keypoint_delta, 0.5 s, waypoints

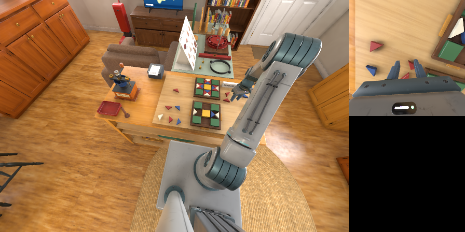R 439 676 513, -1 100 -1, -97 -1 -24, 38. Base. Camera 757, 0 88 48, 100 0 0

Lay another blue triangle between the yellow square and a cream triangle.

R610515567494500516506500487 B500500500
